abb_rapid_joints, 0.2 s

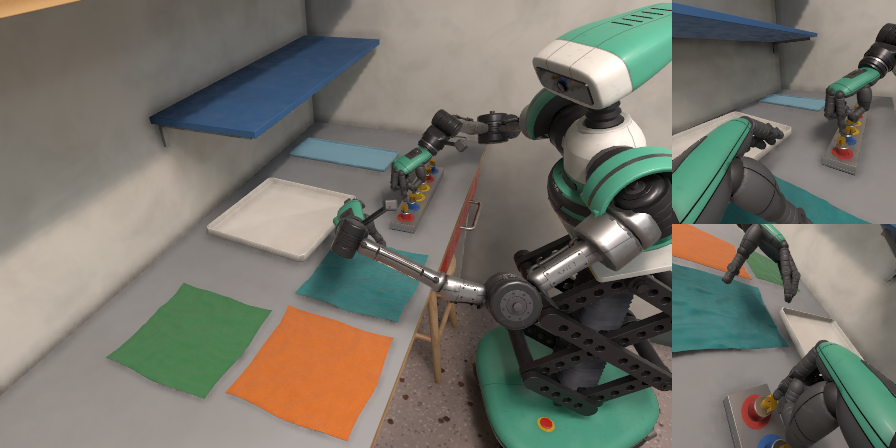R joints 46 57 -30 134 52 -73 34, 486 -135 88, 10 12 -99, 90 40 14, 0, tips 21 44 80, 17 48 125, 6 44 74, -10 40 66, -22 39 59. L joints 65 17 -23 68 96 -88 -27, 581 34 115, -40 -54 -74, -45 82 -35, 96, tips 15 12 123, 21 -106 124, 4 -106 125, -12 -107 122, -28 -104 102. Torso joints 150. Base. Camera 582 979 760, 7 -82 -56, -100 -5 -5
T_ROB_R: MoveAbsJ [45.6,56.7,-29.5,134.2,51.8,-73.0,33.5], vmax, fine, tool0;
T_ROB_R: g_MoveTo 0.0;
T_ROB_R: Set_thumb [21.1,44.5,80.0];
T_ROB_R: Set_index [17.1,48.1,124.6];
T_ROB_R: Set_middle [5.7,43.9,73.9];
T_ROB_R: Set_ring [-10.0,40.1,66.3];
T_ROB_R: Set_little [-22.1,38.7,59.5];
T_ROB_L: MoveAbsJ [65.0,17.0,-23.4,68.4,95.7,-87.6,-27.1], vmax, fine, tool0;
T_ROB_L: g_MoveTo 96.0;
T_ROB_L: Set_thumb [15.1,12.1,123.1];
T_ROB_L: Set_index [21.1,-105.7,124.2];
T_ROB_L: Set_middle [4.0,-106.2,125.3];
T_ROB_L: Set_ring [-12.5,-106.9,121.5];
T_ROB_L: Set_little [-28.1,-104.4,102.2];
Set_torso [150.3];
Set_base [0.0,0.0,0.0];

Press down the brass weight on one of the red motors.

T_ROB_R: MoveAbsJ [39.7,60.1,-26.7,135.0,52.7,-64.3,31.2], vmax, fine, tool0;
T_ROB_R: Set_thumb [21.1,44.4,79.9];
T_ROB_R: Set_index [16.9,48.0,125.0];
T_ROB_R: Set_middle [5.7,43.9,73.8];
T_ROB_R: Set_ring [-10.0,40.3,66.6];
T_ROB_R: Set_little [-22.0,38.8,59.4];
